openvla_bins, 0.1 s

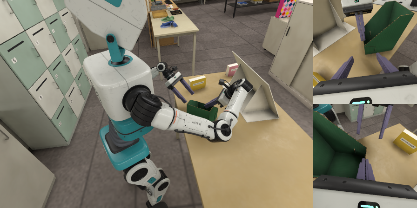R 313 10 1013, -44 37 82, 56 -60 58, 1. L 208 -47 1066, 66 75 6, -60 57 -57, 90. Base. Camera 776, -11 -75 -65

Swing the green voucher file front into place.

123 129 127 125 118 118 0 129 119 135 127 117 119 129 128 128 128
